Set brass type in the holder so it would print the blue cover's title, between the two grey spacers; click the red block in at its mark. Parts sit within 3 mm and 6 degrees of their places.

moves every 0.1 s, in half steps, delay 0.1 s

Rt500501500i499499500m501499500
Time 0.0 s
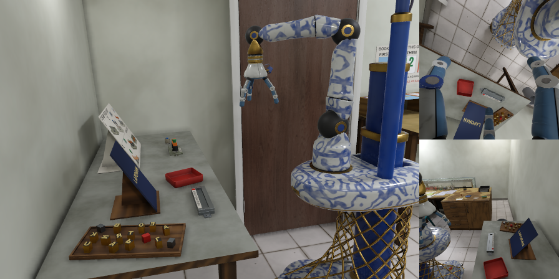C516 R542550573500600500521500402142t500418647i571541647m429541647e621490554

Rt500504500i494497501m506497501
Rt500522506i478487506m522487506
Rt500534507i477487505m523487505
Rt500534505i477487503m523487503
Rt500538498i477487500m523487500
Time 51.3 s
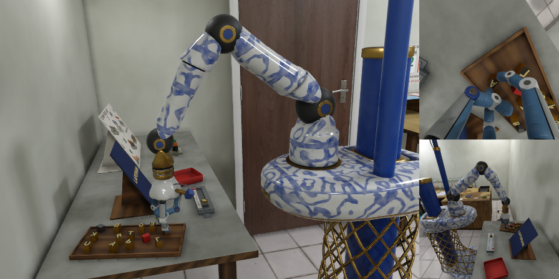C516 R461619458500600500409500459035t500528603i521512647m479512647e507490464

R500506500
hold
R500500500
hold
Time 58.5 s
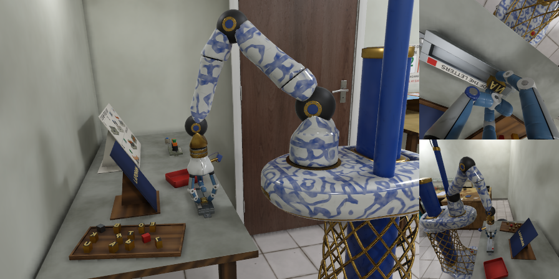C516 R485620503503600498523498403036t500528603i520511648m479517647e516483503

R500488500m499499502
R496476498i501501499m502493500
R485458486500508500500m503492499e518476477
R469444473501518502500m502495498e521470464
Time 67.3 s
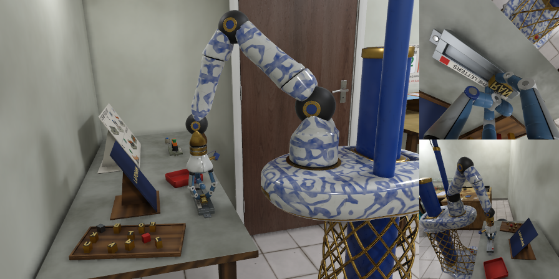C516 R483620507500600497533497406028t500528603i518511647m486508646e517483506

hold
Ri502501500m493504500
Ri504502500m489506499
Ri505503500m491505498
Ri503502500m492505499
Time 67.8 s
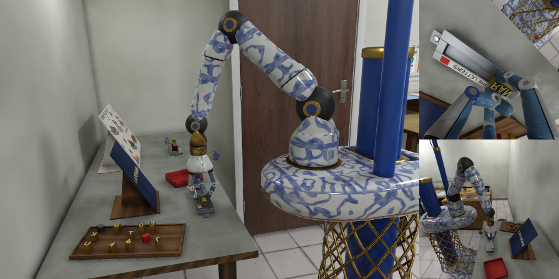C516 R483620507500600497533497406032t500528603i520512647m482511646e517483506

Ri501500500m499501501
Ri499499500m502499502
hold
hold
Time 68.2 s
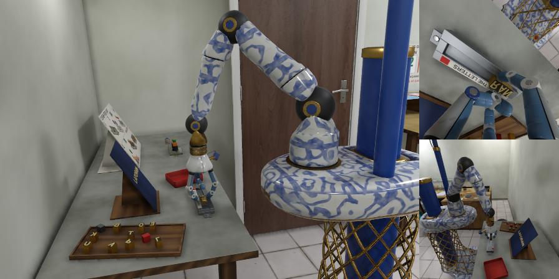C516 R483620507500600497533497406038t500528603i522513647m476514646e517483506

hold
hold
R500490500
R499476498500502500500e514484488
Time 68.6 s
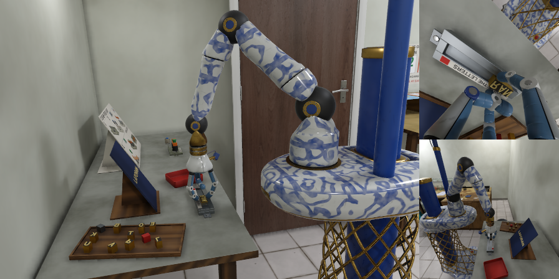C516 R483620507500600497533497406036t500528603i521513647m479513646e517483506

R489458488500512500500
R475446471502528499500
R454436452503550498500
R439434437503570498500
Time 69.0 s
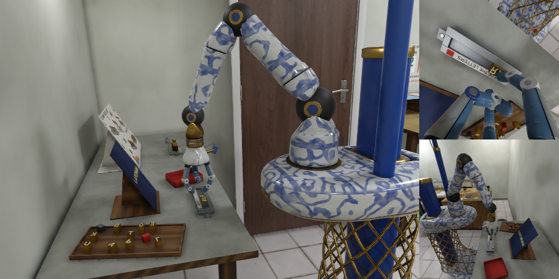C516 R479610503499600498519498402036t500528603i521513647m479513646e520479501

R435442431504582499500
R434452429503586500500
R434466429502588499500
R434480429500588500500
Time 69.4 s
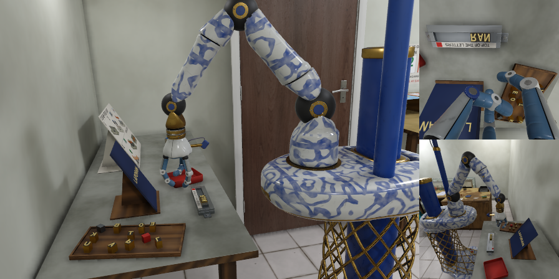C516 R466599489500600500462500408036t500528603i521513647m479513646e520475486

R434500429501588502500
R433516428501588502500
R431536426501586502500
R434552429500582503500
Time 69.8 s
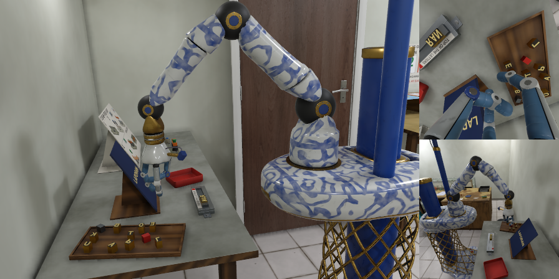C516 R450601472501600500411501455036t500528603i521513647m479513646e511485470

R443556440500566503500
R455552453500548503500
R473542475500528503500
R490532492500512503500
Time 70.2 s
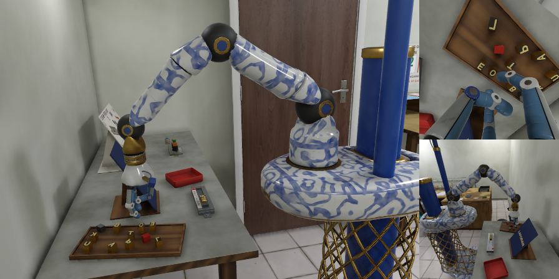C516 R441610462501600500401501489036t500528603i521513647m479513646e504495462

R500516500
R501504502
R501500502
R501500502500500500500
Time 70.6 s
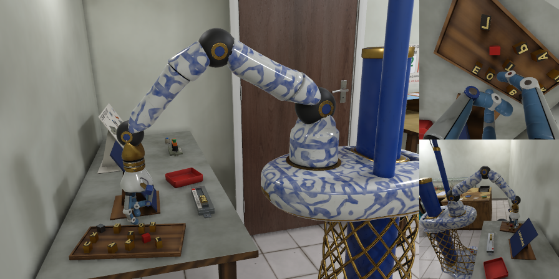C516 R440613461500600500400500492036t500528603i521513647m479513646e502498461

R501502502
R507510500
R514522500500502500500
R512526499
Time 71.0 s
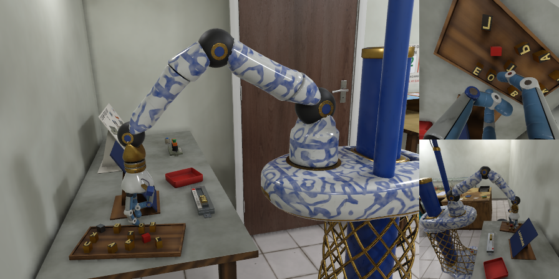C516 R442616461500600500400500493036t500528603i521513647m479513646e502499461

R506526501
R501522502
R498516501
R500510500
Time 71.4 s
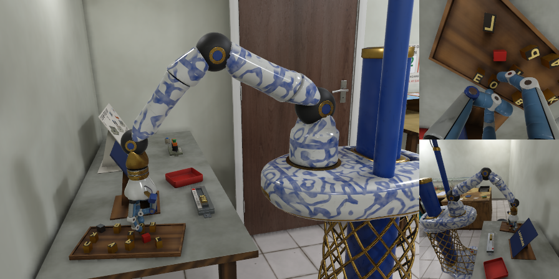C516 R442620461500600500400500493036t500528603i521513647m479513646e501501461

R500506500
hold
hold
hold
Ri494496500m506496500
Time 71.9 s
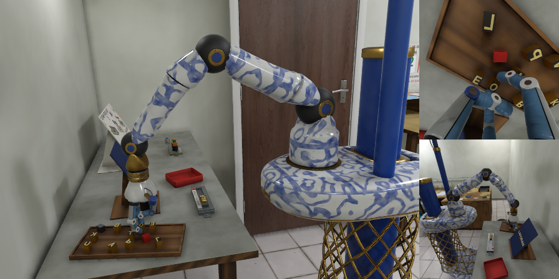C516 R442621461500600500400500493036t500528603i521513647m479513646e500502461

hold
hold
Ri497498500m504498500
Ri495498499m505498499
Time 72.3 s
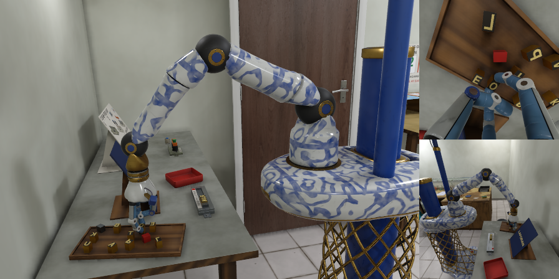C516 R442621461500600500400500493029t500528603i517509647m483509647e500502461

Ri493497499m508497499
Ri491497498m509497498
Ri490497496m510497497
Ri489498495m511498495
Ri488499494m512498494
hold
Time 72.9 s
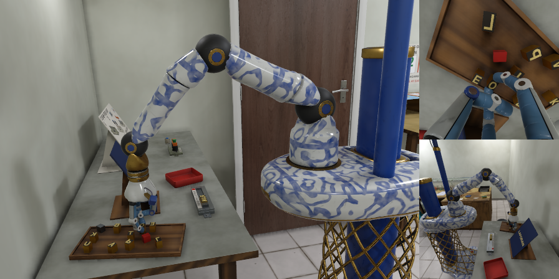C516 R442621461500600500400500493027t500528603i516508647m484508648e500502461

hold
R500488500
R501474502500498500500
R508454509500488500500
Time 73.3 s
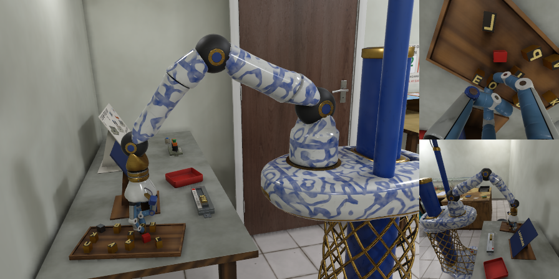C516 R442621461500600500400500493027t500528603i516508647m484508647e500501461

R518438522500476500500
R538428547500456500500
R555426569499436498500
R566434581500422497500
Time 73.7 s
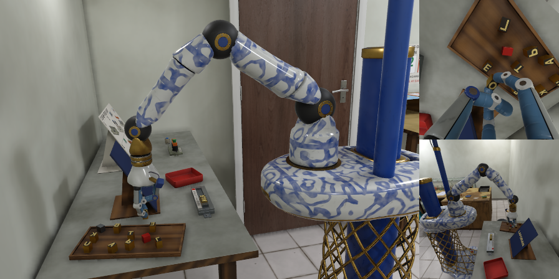C516 R446609466499600500403499476027t500528603i516508647m484508647e506491465

R569446581500418497500
R570464583500414497500
R569480586500412497500
R569502588501414502500
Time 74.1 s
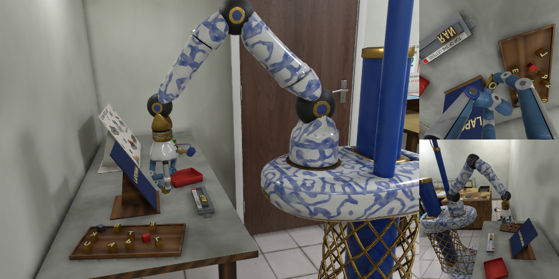C516 R460598483499600500432499427027t500528603i516508647m484508647e518477480

R568522587500416507500
R568542584500418517500
R568556580500424524500
R557558568502440523500
